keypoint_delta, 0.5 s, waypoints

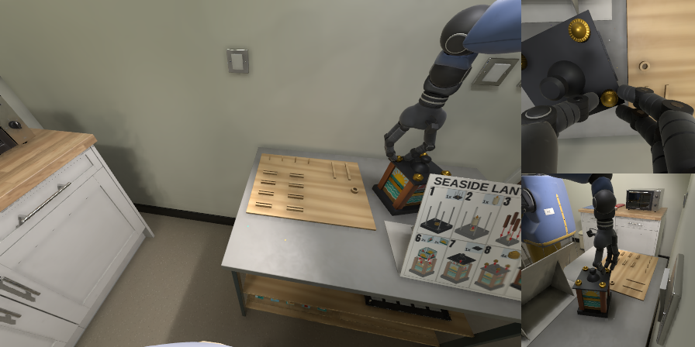R 475 421 552, 0 100 0, -95 0 30, 24, tips 0 -24 177, 15 22 178, -15 22 178. Base. Camera 611, 0 68 74, 100 1 0

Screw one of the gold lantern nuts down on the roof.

R500500502495500541502499456t500500500i500500500m500500500 B500500500
